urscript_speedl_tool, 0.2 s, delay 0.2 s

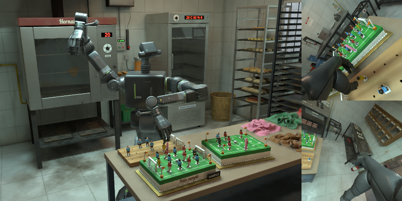R -419 167 1682, 0 100 0, -12 0 -99, 96, tips 15 -12 123, 21 106 124, 4 106 125, -13 107 122, -28 104 102. L 67 649 1518, 18 98 9, -44 0 90, 31, tips 15 -24 124, 24 -70 125, 6 -70 125, -10 -40 66, -21 -39 59. Base. Camera 756, 0 26 96, 100 1 0

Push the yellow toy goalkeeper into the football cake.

speedl(in_tool([0.000, 0.000, 0.000, 0.00, 0.00, 0.00]), a=5) # right
rq_move(0) # right
set_thumb([0.000, 0.000, 0.000]) # right
set_index([0.000, 0.000, 0.000]) # right
set_middle([0.000, 0.000, 0.000]) # right
set_ring([0.000, 0.000, 0.000]) # right
set_little([0.000, 0.000, 0.000]) # right
speedl(in_tool([0.000, 0.000, 0.010, 0.00, 0.00, 0.00]), a=5) # left
rq_move(171) # left
set_thumb([0.000, 0.000, 0.000]) # left
set_index([0.000, 0.000, 0.000]) # left
set_middle([0.000, 0.000, 0.000]) # left
set_ring([0.000, 0.000, 0.000]) # left
set_little([0.000, 0.000, 0.000]) # left
set_base([0.000, 0.000, 0.00])
